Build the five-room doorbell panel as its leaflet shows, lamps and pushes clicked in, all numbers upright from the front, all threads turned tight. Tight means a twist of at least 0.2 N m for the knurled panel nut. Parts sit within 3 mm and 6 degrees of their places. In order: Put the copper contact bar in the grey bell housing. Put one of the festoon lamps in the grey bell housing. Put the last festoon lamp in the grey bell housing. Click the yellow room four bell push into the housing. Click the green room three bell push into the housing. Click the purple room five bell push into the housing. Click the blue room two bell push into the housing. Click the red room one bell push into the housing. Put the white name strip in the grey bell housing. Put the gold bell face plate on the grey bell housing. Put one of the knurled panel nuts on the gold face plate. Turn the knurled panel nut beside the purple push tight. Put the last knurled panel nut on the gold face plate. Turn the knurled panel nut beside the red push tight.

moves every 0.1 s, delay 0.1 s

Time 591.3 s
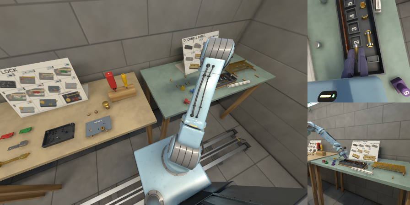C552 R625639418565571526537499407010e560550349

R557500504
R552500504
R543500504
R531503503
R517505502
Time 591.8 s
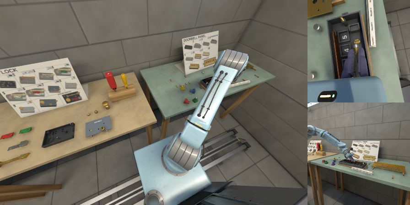C552 R653640421566571526537499407010e579561348

R506508501
R501507500
hold
hold
hold
hold
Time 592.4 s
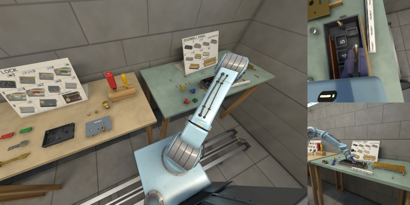C552 R656642421566571526537499407010e582565349

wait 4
R500502501
R500503501
R499504502499500501500
R499505502
R500506502500500501500
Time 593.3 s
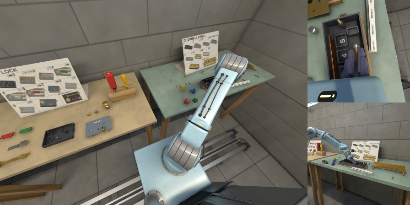C552 R655644422565571525538499407010e583566350

R499505502
R499504501
R499504501
R500504501
R500503500
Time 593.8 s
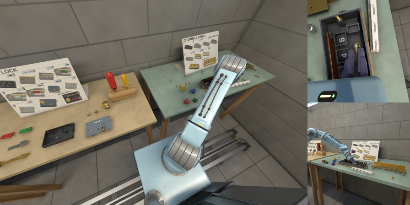C552 R655646422565572526538499407010e583568351

R500502500
R500502500
R500503500
hold
hold
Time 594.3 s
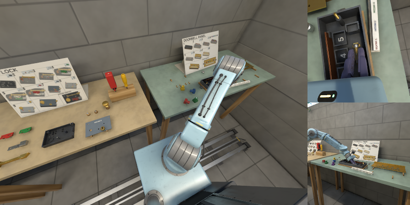C552 R655648422565572526538499407010e583568351

R500500501500500501500
R500501501
R500503500
R500505500
R500506500
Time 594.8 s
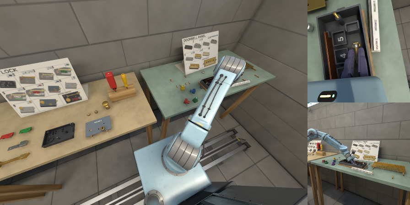C552 R655648422564572526538499407010e584569351

R500506500
R500507501
R500508501
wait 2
R500506501
R500504501
R500503501
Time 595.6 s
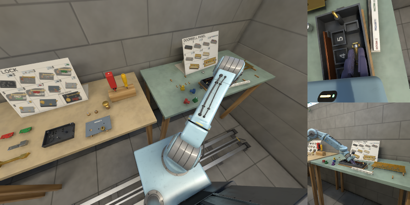C552 R655649423565572526538500407010e583569352

R500501500
R500500500
R500499500
hold
hold
hold
hold
hold
R500498500
hold
hold
hold
hold
hold
hold
R500500500
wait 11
R500500500500500500510
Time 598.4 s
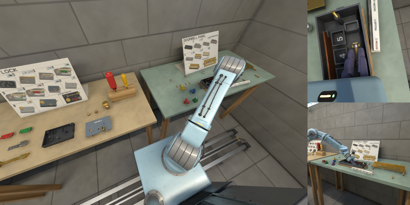C552 R655649422564572526538499407010e583569351

R500500500500500500506
hold
hold
hold
R500499500
R500498499
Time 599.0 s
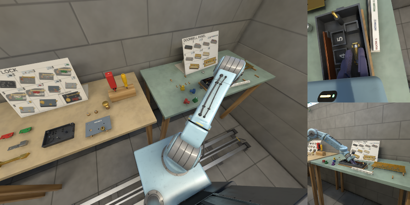C552 R655649422564572526538499407016e583569351

R500497499
R501495499
R501488500
R499479500
R492477498500499500500
